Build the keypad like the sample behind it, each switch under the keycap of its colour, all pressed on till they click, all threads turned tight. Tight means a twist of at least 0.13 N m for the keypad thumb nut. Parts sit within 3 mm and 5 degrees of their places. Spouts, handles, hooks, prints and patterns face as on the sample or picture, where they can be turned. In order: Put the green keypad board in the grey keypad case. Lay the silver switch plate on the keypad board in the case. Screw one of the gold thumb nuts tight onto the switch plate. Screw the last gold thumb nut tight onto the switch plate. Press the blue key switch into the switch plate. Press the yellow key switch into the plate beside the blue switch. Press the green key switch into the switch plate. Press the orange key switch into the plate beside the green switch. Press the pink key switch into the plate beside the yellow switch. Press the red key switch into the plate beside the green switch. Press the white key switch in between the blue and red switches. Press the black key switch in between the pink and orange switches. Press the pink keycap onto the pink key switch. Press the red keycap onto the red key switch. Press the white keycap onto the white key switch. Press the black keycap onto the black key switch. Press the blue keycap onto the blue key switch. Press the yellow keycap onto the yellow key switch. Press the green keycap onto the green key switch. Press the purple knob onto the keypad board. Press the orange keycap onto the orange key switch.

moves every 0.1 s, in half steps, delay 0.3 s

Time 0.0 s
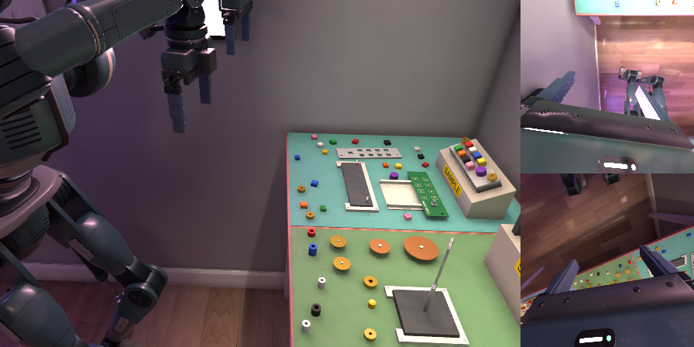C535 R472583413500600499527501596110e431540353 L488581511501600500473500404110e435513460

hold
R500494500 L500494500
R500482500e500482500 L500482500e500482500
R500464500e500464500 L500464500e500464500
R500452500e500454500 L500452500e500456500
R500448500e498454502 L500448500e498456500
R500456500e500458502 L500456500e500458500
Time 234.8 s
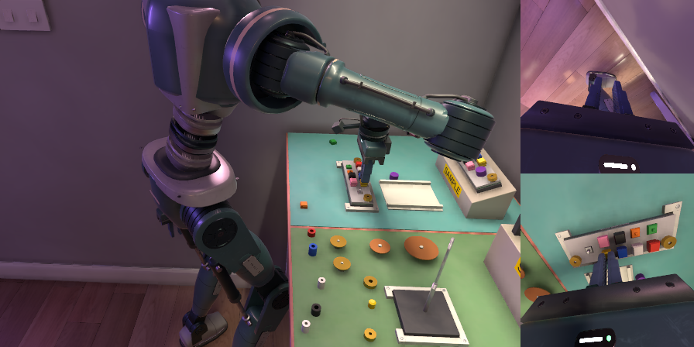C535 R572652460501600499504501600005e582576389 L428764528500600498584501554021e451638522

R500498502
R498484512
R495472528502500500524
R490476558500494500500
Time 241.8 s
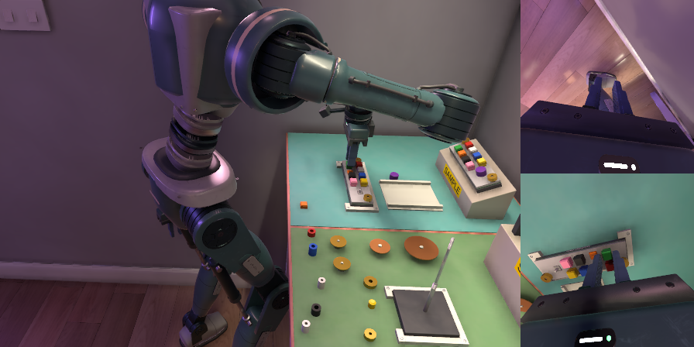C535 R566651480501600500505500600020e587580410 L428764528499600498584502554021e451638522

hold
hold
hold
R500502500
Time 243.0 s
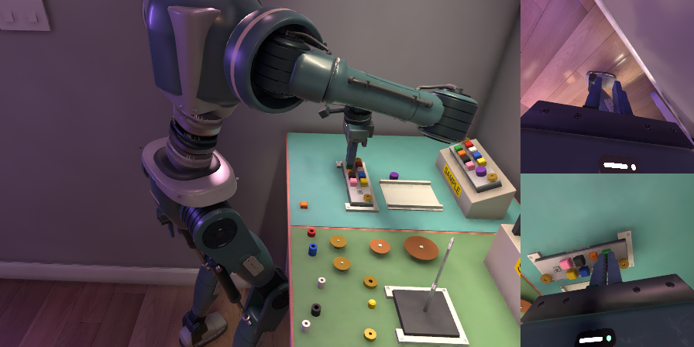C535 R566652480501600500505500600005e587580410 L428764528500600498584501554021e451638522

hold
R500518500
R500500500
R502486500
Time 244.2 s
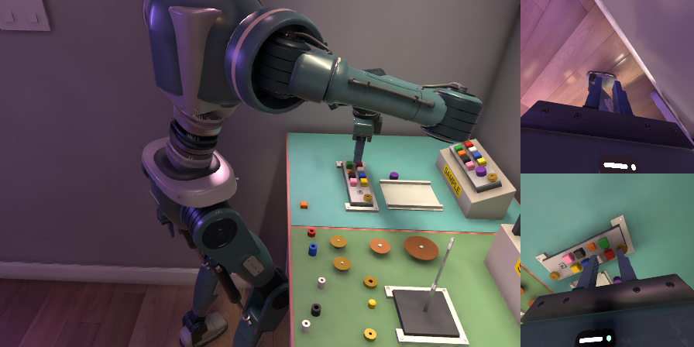C535 R572648480501600499527501596034e587579408 L428764528499600498584502554021e452638522

R528500495500536500500
R528500495500538500500
R530502493500538500500
R530502493500538500500
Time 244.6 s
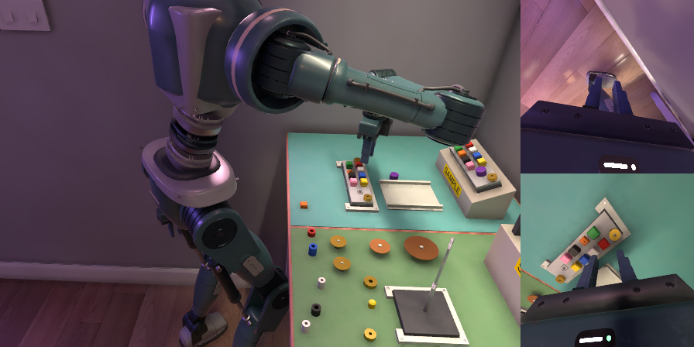C535 R578647478500600499553500585034e587579406 L428764528499600498584502554021e451638522

R528500495500538498500
R528500495500536498500e500496496
R528502495500536500500e500496494
R528504495500538500500e500498498
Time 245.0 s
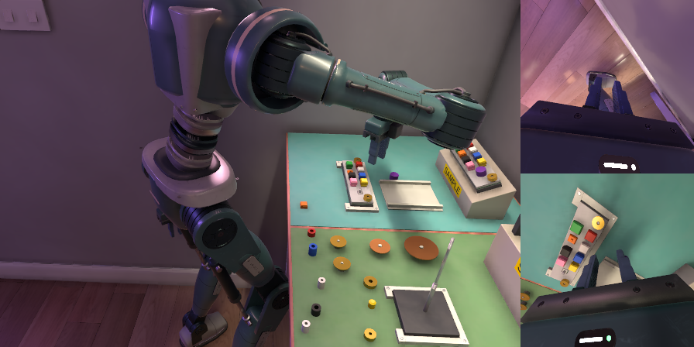C535 R584648477500600499575500566034e586579404 L428764528499600498584502554021e451638522

R528506495500538500500
R528508495500536500500
R526512495500536500500
R522514497500538500500
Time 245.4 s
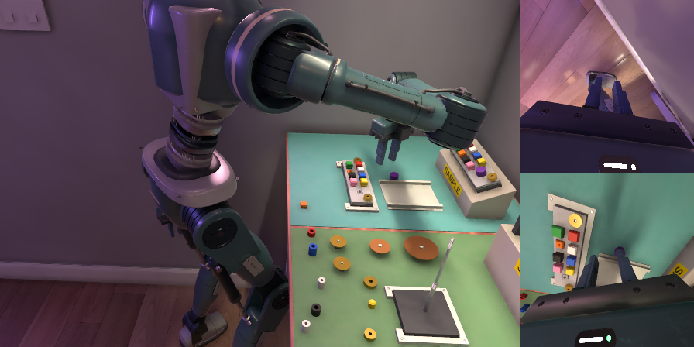C535 R590648476501600499591500542034e586579403 L428764528499600498584502554021e451638522

R520518497500538500500
R514522498500536500500
R508524498500534500500
R504516500500520500500
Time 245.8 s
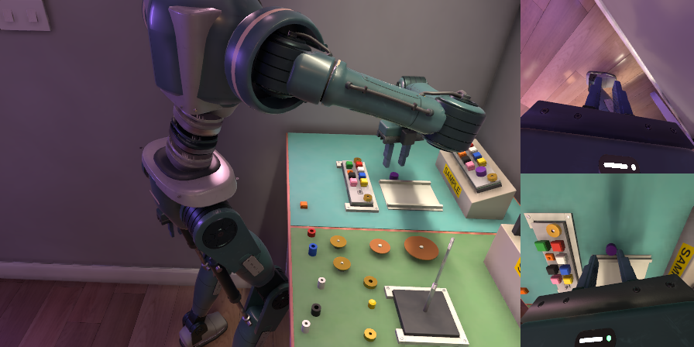C535 R595651475500600499599500515034e586580403 L428764528499600498584502554021e451638522

R502506500500506498500
hold
R500500500500500500500
R500500500
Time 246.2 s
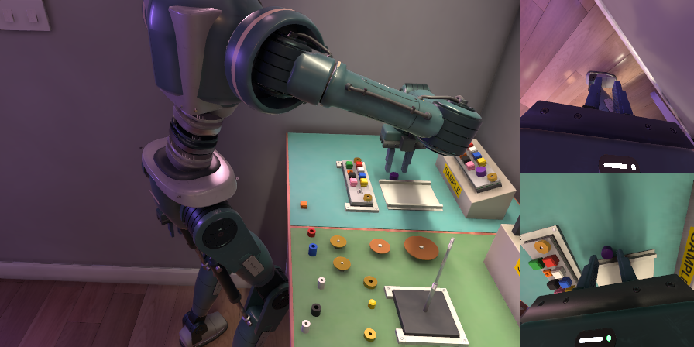C535 R597655475500600499600500495034e585582403 L428764528499600498584502554021e451638522

hold
R500512500
R500522498
R498524498
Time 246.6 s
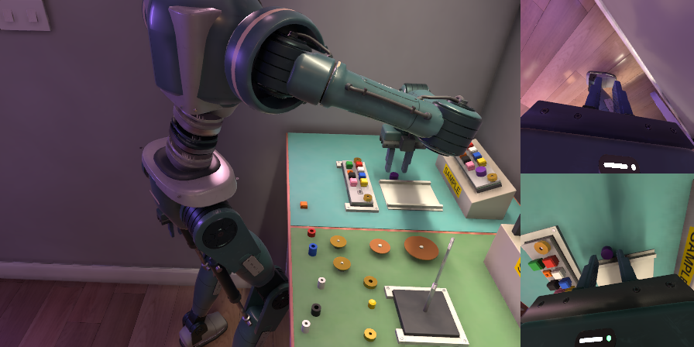C535 R597655475500600499600500495034e585582403 L428764528499600498584502554021e451638522

R498520500
R500512502
R500506500
R500502500
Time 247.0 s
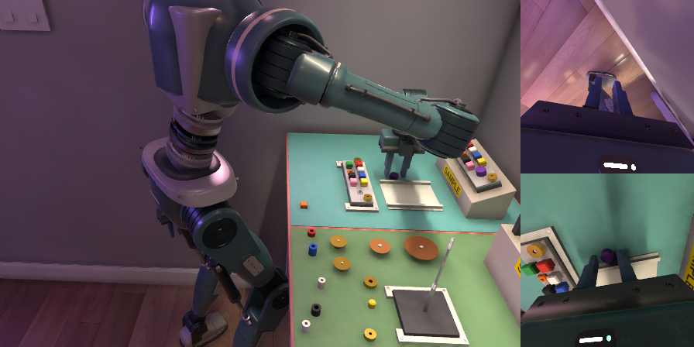C535 R597659474500600499600500495034e585584404 L428764528499600498584502554021e451638522

hold
R500500500500500500477
hold
hold
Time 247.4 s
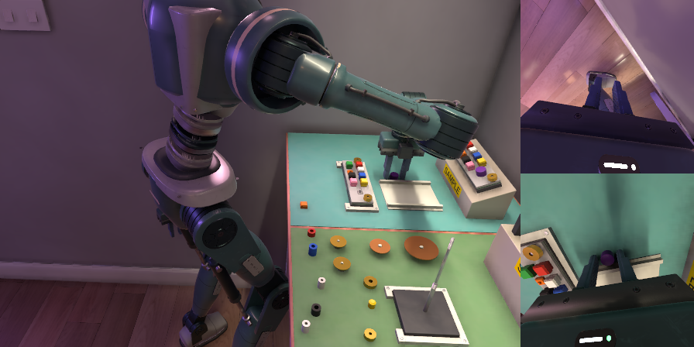C535 R597660475500600499600500495034e585585404 L428764528499600498584502554021e451638522

hold
R500496500
R500478500
R496458496
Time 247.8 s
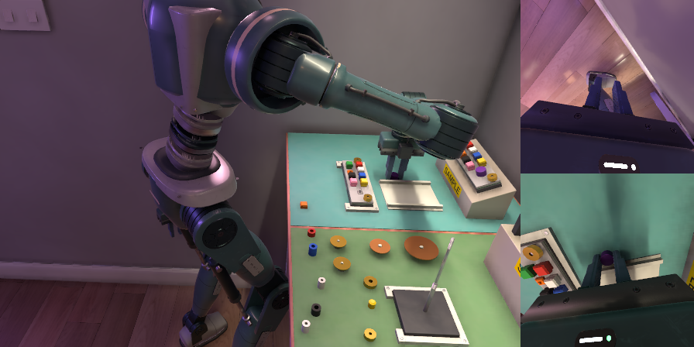C535 R597660475500600499600500495022e585585404 L428764528499600498584502554021e451638522

R473448479
R447448458
R428466442
R420486436
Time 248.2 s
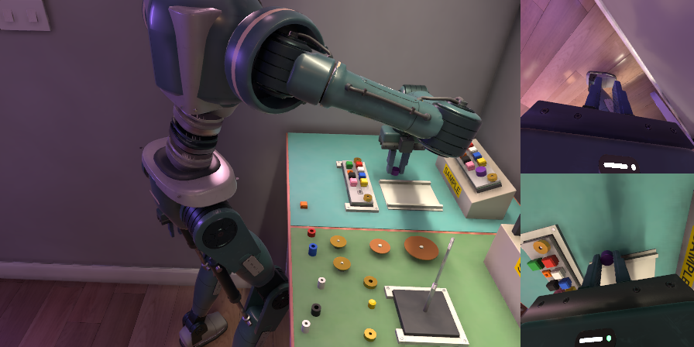C535 R596654474501600499600499495022e585583403 L428764528499600498584502554021e451638522

R416500434
R422504438e476490443
R441508452e483488460
R459512467e487496474
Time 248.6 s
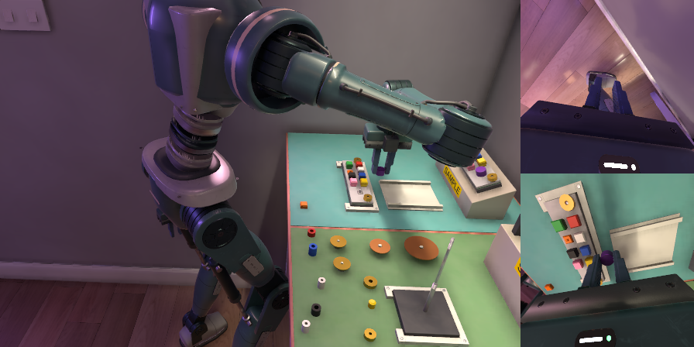C535 R580648461501600499600499495022e582579390 L428764528499600498584502554021e451638522

R480510485
hold
hold
hold
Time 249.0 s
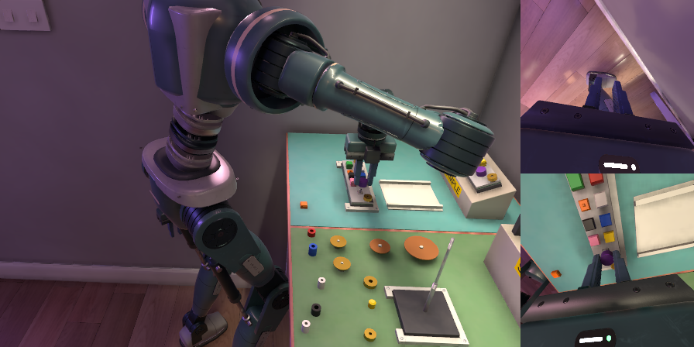C535 R568650452501600499600499495022e578577380 L427764528499600498584502554021e451638522

R500506500
R500510500
R500510500
R500508500
R500510500
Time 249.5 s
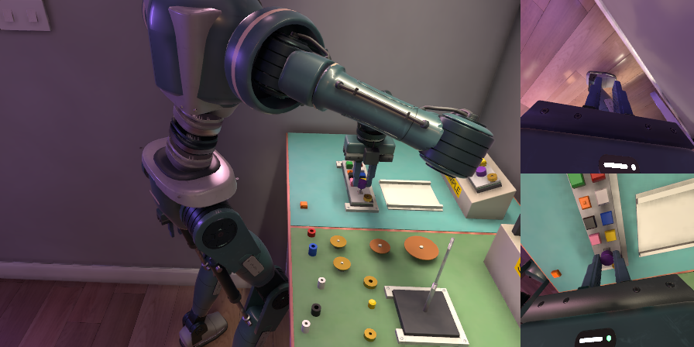C535 R568650452500600499600500495022e577578380 L428764528499600498584502554021e451638522

R500510500
R500506500
hold
hold
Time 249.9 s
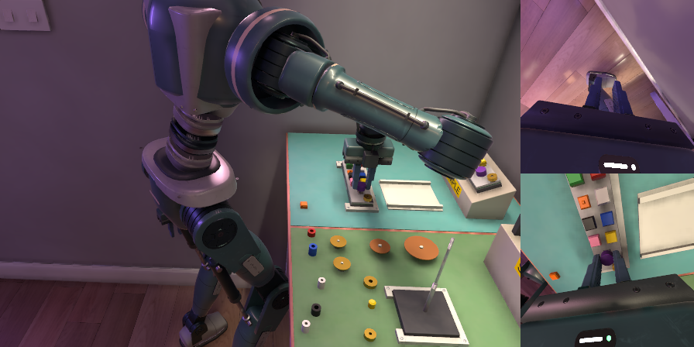C535 R568652452500600499600500495022e577579381 L428764528499600498584502554021e451638522

R500502500
R500504500
R500506500
R500506500500500500510
R500502500500500500505
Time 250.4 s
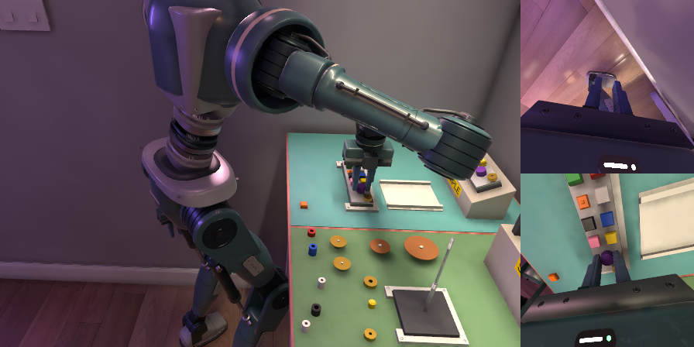C535 R568653452500600499600500495022e577579381 L428764528499600498584502554021e451638522

hold
hold
R500498500
R500486500
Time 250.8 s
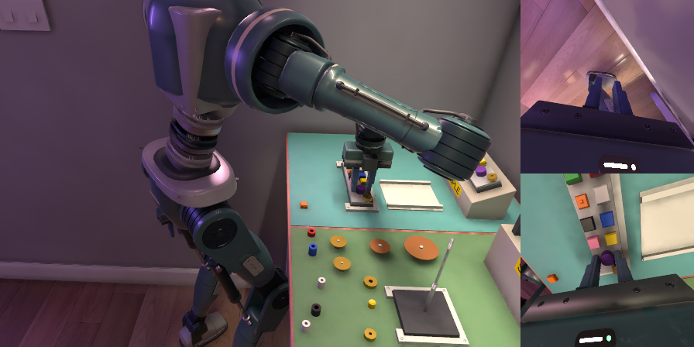C535 R568654452500600499600500495027e577579381 L428764528499600498584502554021e451638522

R500476500
R500480500
hold
hold
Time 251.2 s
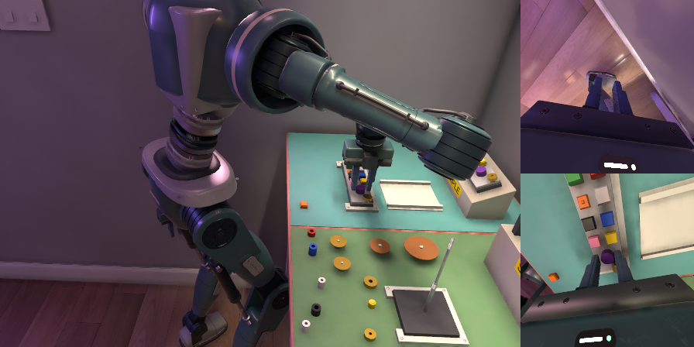C535 R568652452500600499600500495027e577579381 L428764528499600498584502554021e451638522

R500502500500500500480
hold
R500500500
hold
hold
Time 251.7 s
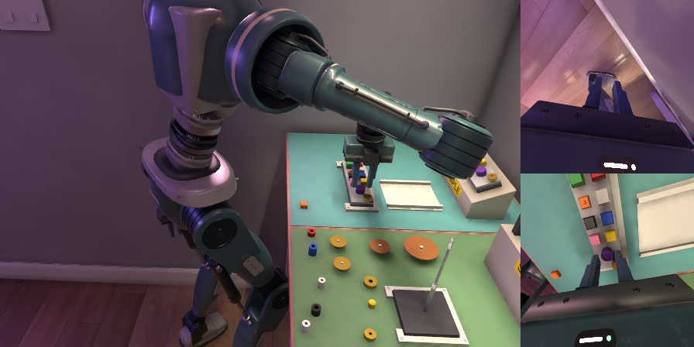C535 R568651452501600499600499495026e577578380 L428764528499600498584502554021e451638522

hold
hold
R500506500
R500512500
R500516500
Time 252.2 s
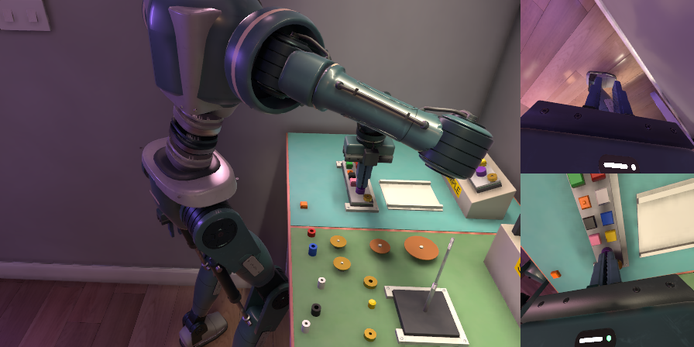C535 R568651452500600499600499495004e577578380 L428764528499600498584502554021e451638522

R500518500
R500528500
R500536500
R500538498
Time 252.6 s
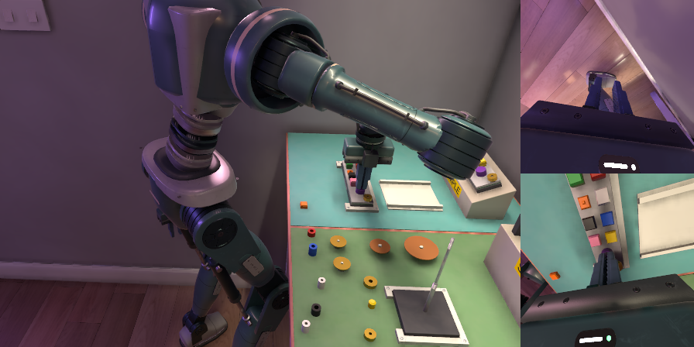C535 R568652452501600499600499495004e577579380 L428764528500600498584501554021e451638522

hold
hold
R500518500
R500498500
R500480500
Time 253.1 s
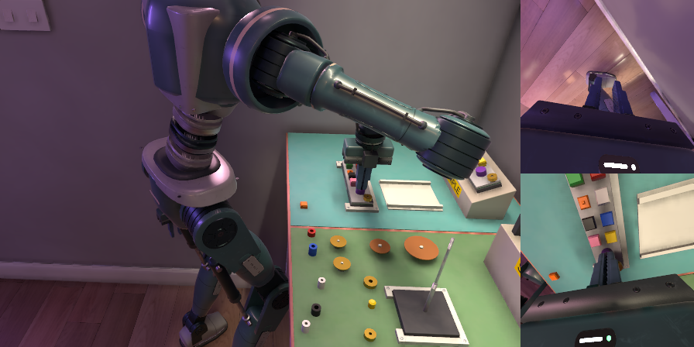C535 R568652452501600499600499496004e577579380 L428764528500600498584501554021e451638522

R500466502
R498462500
R500468500
R500480500
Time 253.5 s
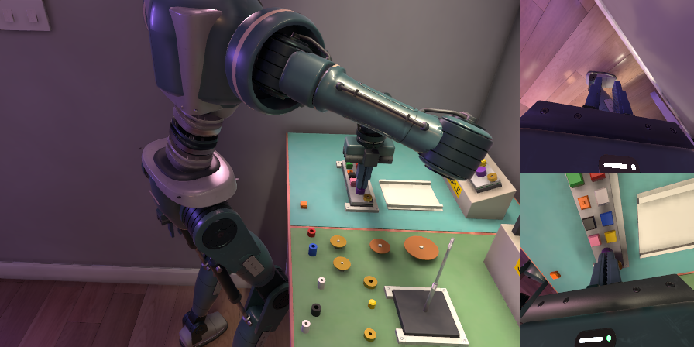C535 R568650452500600499600500495004e577578380 L428764528499600498584502554021e452638522

R500494500
hold
hold
hold
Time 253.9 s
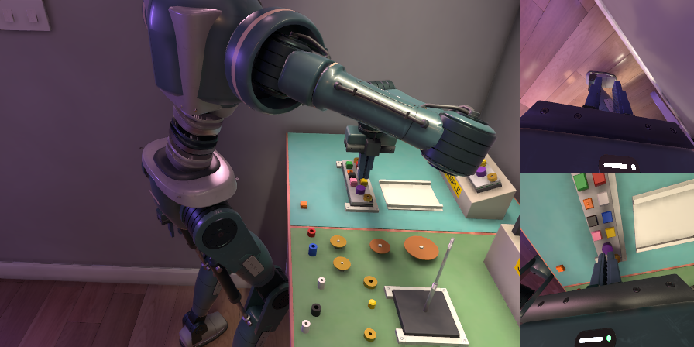C535 R568644452501600499600499495004e577576379 L428764528499600498584502554021e452638522

hold
R502500502
R506500502 B498501500
R510500502 B495501500
R512500504 B493502500
R516500506 B492503500
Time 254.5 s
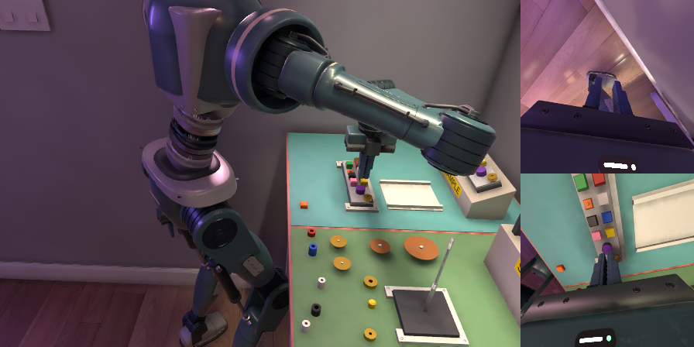C535 R568644452500600499600500495004e577576379 L428764528499600498584502554021e452638522

R520500505 B491503500
R520500507 B490503500
R522500507 B489504500
R526500507 B487504500
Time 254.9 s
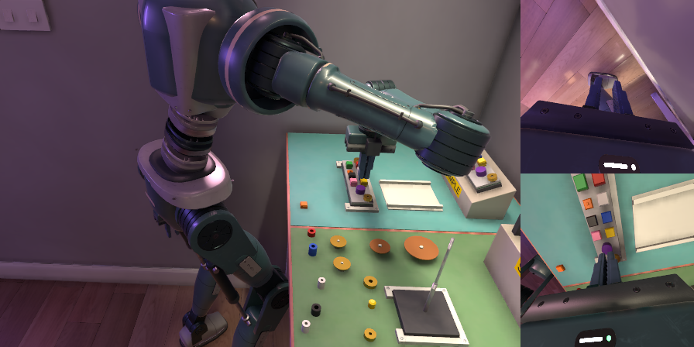C535 R568644452500600499600500495004e575576379 L424764527499600498584502554021e449638521

R528500507 B486504499
R530500507e506492508 B486505499
R530500507 B486505500
R532500509 B485505500
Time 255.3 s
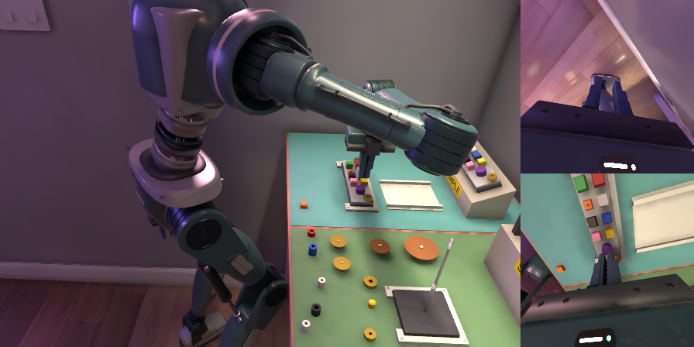C535 R568644452500600499600500495004e571576379 L419764525499600498584502554021e444638520

R530500509 B484505500
R530500509 B484505500
R530500509 B485505500
R530500507 B486504499
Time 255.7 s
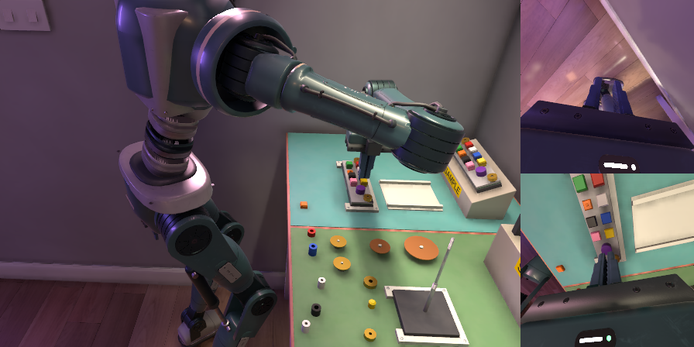C535 R568644452500600499600500495004e565575379 L413764524499600498584502554021e437638518

R530500507 B486504499
R526500507 B487504500
R524500507 B488504500
R522500507 B489504500
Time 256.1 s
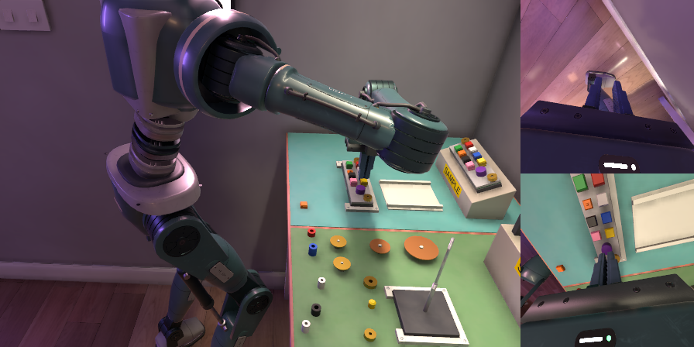C535 R568644452500600499600500495004e560575379 L406764522499600498584502554021e430638516

R520500505 B491503500
R514500504 B492503500
R512502504 B494502500
R510502502 B495501500
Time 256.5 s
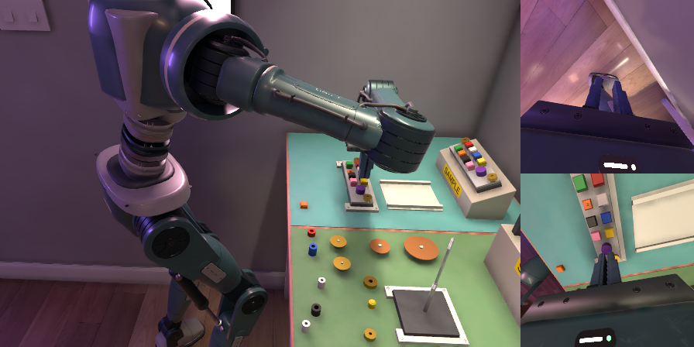C535 R568644452500600499600500495004e555575380 L401764521499600498584502554021e425638515

R508500502 B497501500
hold
hold
hold
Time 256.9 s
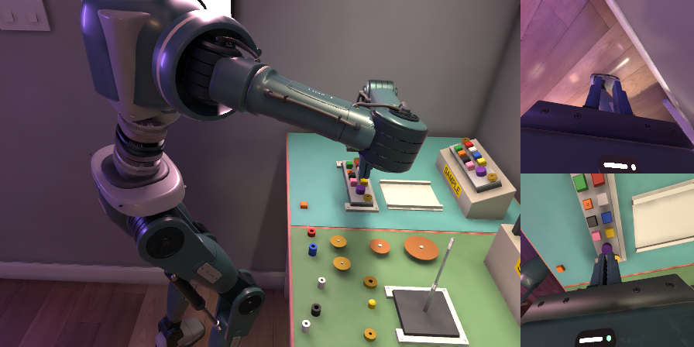C535 R568644452500600499600500495004e553576381 L398764520499600498584502554021e422638514

hold
hold
R492488498
R480476495500500500525
R454478489
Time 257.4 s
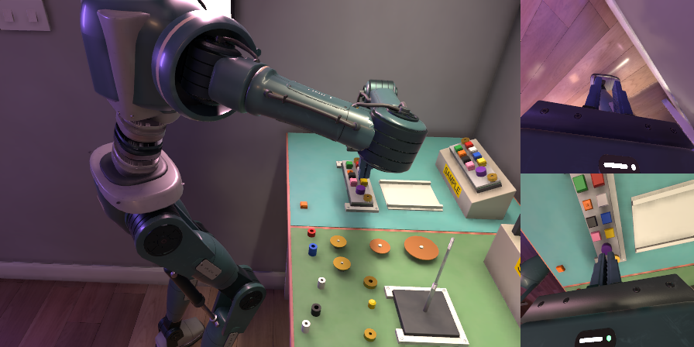C535 R568644452500600499600500495004e552576381 L398764520499600498584502554021e422638514

R427488482500498500500
R411496479
R405502479
R407512479
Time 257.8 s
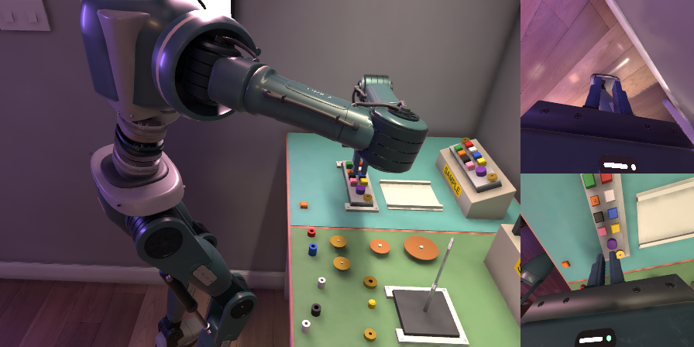C535 R563640451500600499600500495014e552574378 L398764520499600498584502554021e422638514

R413524479500498502500
R427544482
R450558488
R472556495500498500500
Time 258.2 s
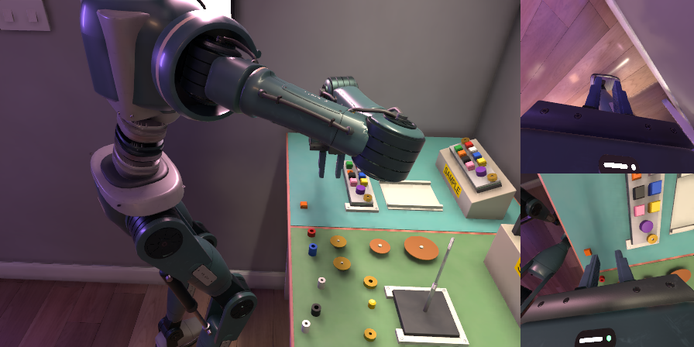C535 R544641447501600499600499496029e549575373 L398764520499600498584502554021e422638514

R488544496
R498524500
hold
hold
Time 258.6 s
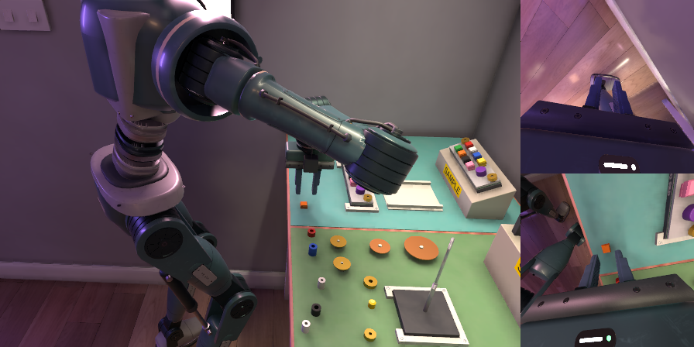C535 R532651444501600499600499497029e547580373 L398764520499600498584502554021e422638514

hold
hold
R500512500e502500504
R500524500e502504506
R500524500e500506504
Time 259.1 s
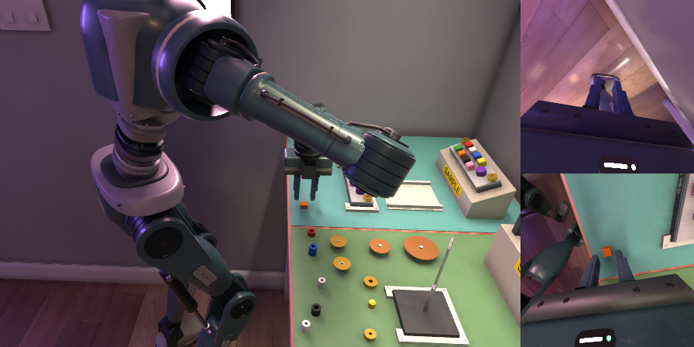C535 R531654444501600499600499498029e547582373 L398764520499600498584502554021e422638514

R500520498500502502500
R500512500
R500506500500500500500
hold
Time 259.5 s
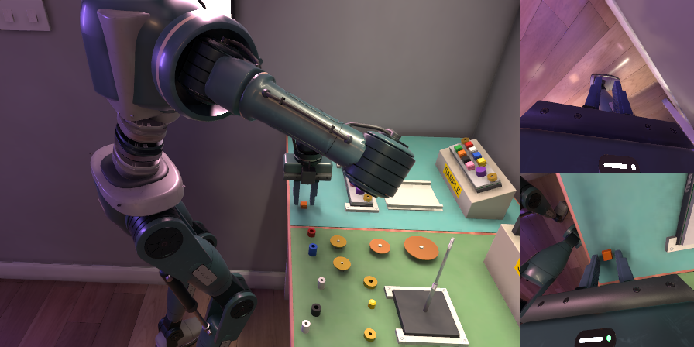C535 R531659444500600499600500498029e547582374 L398764520499600498584502554021e421638514

hold
R498500500500500500484
hold
hold
hold
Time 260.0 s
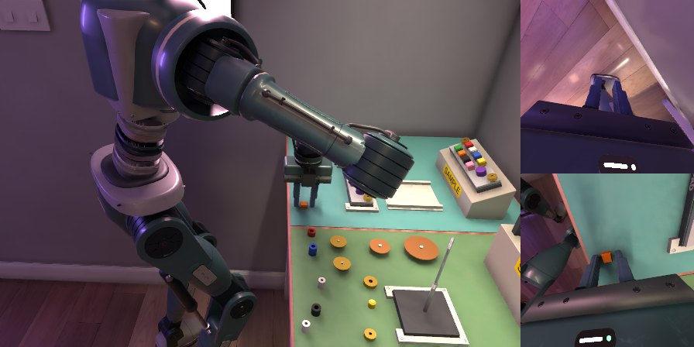C535 R532660444500600499600500497029e547583374 L398764520499600498584502554021e421638514

hold
R500500500500500500495
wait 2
R502480500
R506458504
R525448521500500498500
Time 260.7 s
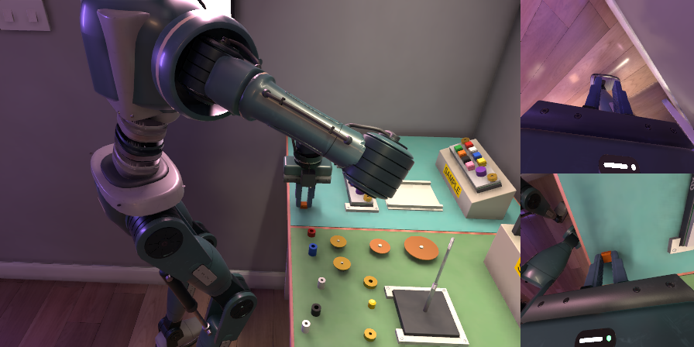C535 R531660444500600499600500497016e547583374 L398764520499600498584502554021e421638514

R545450541500500496500
R564466556500500494500
R574484564500500494500
R576494568500502494500
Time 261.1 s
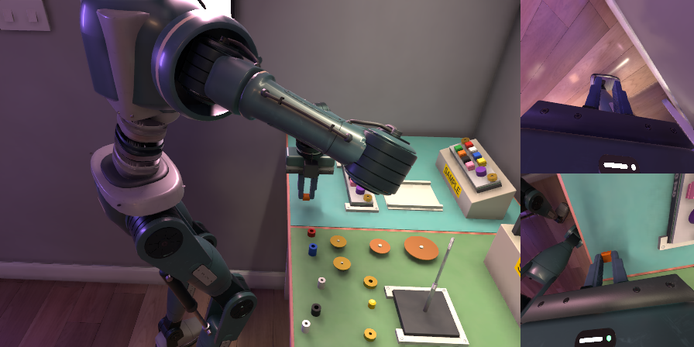C535 R534653445501600499600499497016e548581374 L398764520499600498584502554021e421638514

R576500568500502492500e522502563
R574502566500500492500e520498563
R570504562502500494500
R553508546502500494500
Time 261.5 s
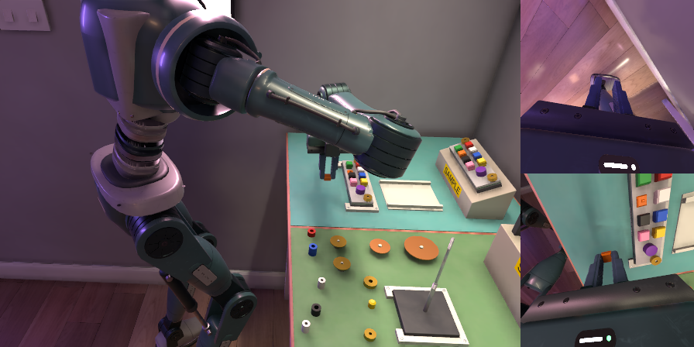C535 R549648459505600499600495496016e553581386 L398764520499600498584502554021e421638514

R537510531500500494500
R518508515500500494500
hold
hold
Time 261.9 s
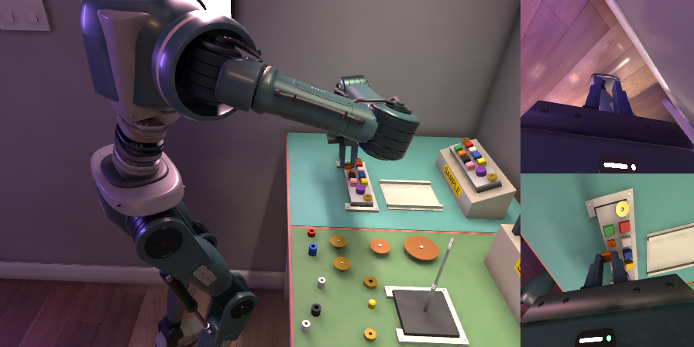C535 R563649472509600499600491496016e556581398 L398764520499600498584502554021e422638514

hold
R500508498
R500512498
R500512498
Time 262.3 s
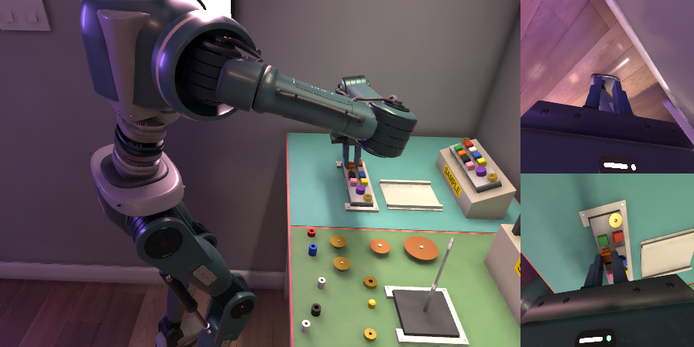C535 R566650474512599499599488496016e556582401 L398764520499600498584502554021e422638514

R500510500
R498508500
R498508500
R498506500500500502500
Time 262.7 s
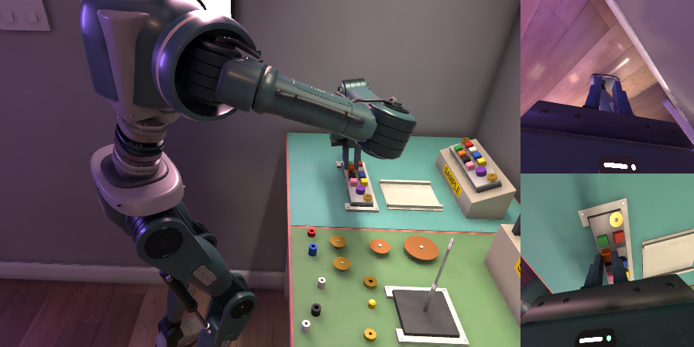C535 R566652473512599499599488496016e556582400 L398764520499600498584502554021e422638514

hold
hold
R500502500500500492500
R500500500500500484510
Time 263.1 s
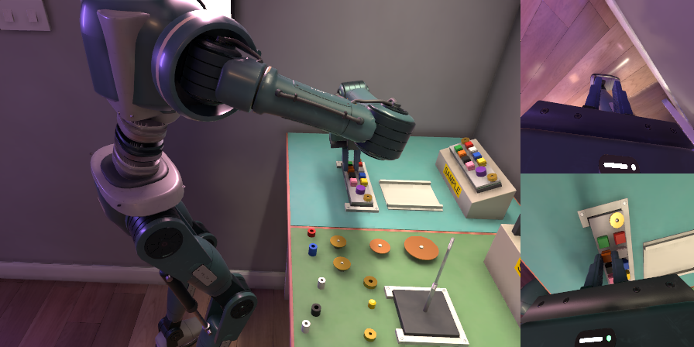C535 R566653473511599499599489496016e556583401 L398764520499600498584502554021e422638514

R500500500500500488504
hold
hold
R500498500500500502500
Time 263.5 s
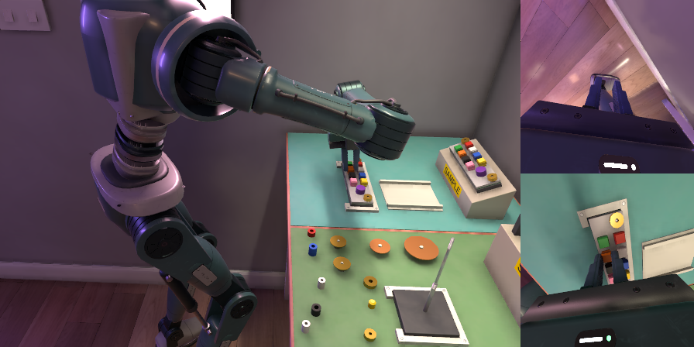C535 R566653473517599499598483496017e556583401 L398764520499600498584502554021e422638514

R500492500500500510500
R500486500501500520500
R500490500501500524500
R502494500501500524500
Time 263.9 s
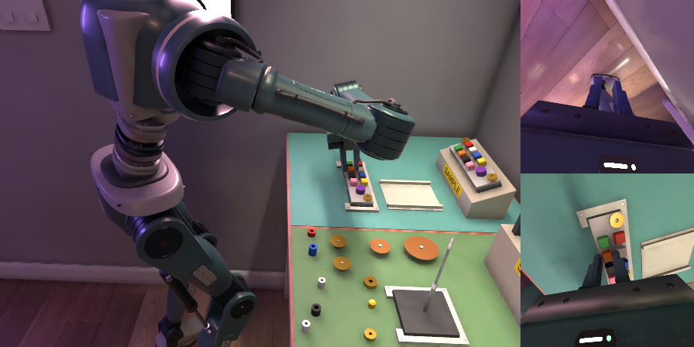C535 R566653473518598499598482496020e556583401 L398764520499600498584502554021e422638514

hold
R500500500500500504500
R498500500
R500500500500500500487
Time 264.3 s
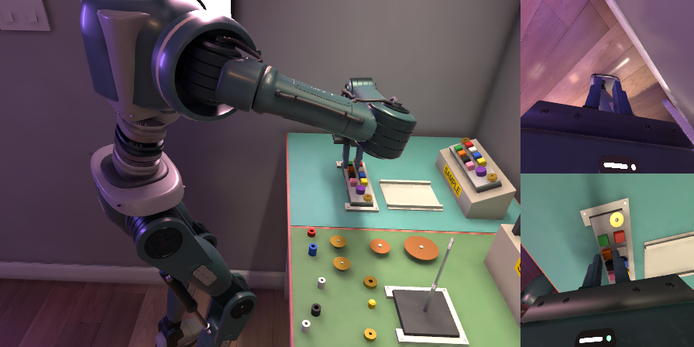C535 R566651473502600499600498496020e556582401 L398764520499600498584502554021e422638514

R500500500
hold
hold
hold
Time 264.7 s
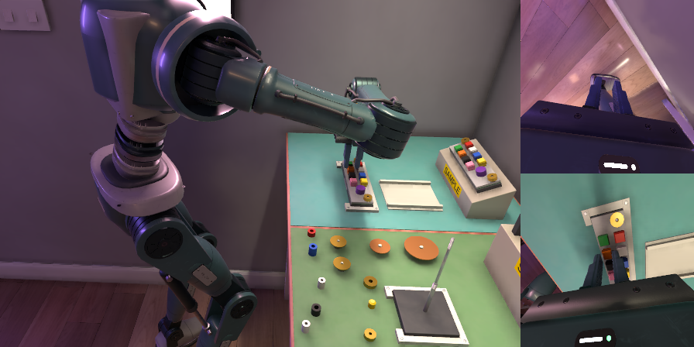C535 R566651473500600499600500496014e556582401 L398764520499600498584502554021e422638514

hold
R500502500
R500508498
R500514498
R500518500
R500524500
